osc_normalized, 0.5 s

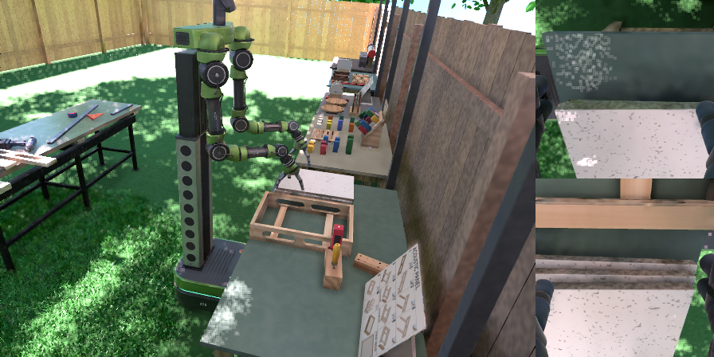R 451 -1 900, -1 9 -100, -99 -10 0, 126, tips 0 -75 146, 12 73 146, -12 73 147. L 450 356 900, -1 -8 -100, 99 -10 0, 126, tips 0 75 145, 12 -74 146, -12 -73 146. Base. Camera 659 -1783 1867, -17 87 -46, 97 22 6

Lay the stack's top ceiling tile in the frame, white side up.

[-0.003, 0.036, -0.161, -0.010, 0.012, 0.001, -1.00, 0.000, 0.000, 0.000, 0.000, 0.000, 0.000, 0.000, 0.000, 0.000, -0.002, -0.018, -0.163, -0.012, -0.006, 0.000, -1.00, 0.000, 0.000, 0.000, 0.000, 0.000, 0.000, 0.000, 0.000, 0.000, 0.000, 0.000, 0.000]
